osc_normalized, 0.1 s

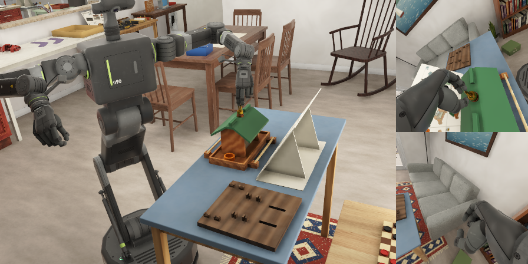R 427 -347 341, 22 35 -91, 92 -38 8, 11, tips 18 29 107, 18 65 108, 7 44 74, -10 40 66, -21 39 60. L 314 420 243, -1 0 -100, -78 62 1, 16, tips 15 -32 124, 24 -62 125, 6 -62 125, -10 -40 66, -21 -39 60. Base. Camera 1542 -494 860, -78 44 -44, 52 85 -8

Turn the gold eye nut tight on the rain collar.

[0.000, 0.000, 0.000, 0.000, 0.000, 0.000, 0.76, 0.000, 0.000, 0.000, 0.000, 0.000, 0.000, 0.000, 0.000, 0.000, 0.000, 0.000, 0.000, 0.000, 0.000, 0.000, -0.005, -0.003, 0.002, -0.004, -0.003, 0.209, 0.68, 0.000, 0.000, 0.000, 0.000, 0.000, 0.000, 0.000, 0.000, 0.000, 0.000, 0.000, 0.000, 0.000, 0.000, 0.000, 0.000, 0.000, 0.000]
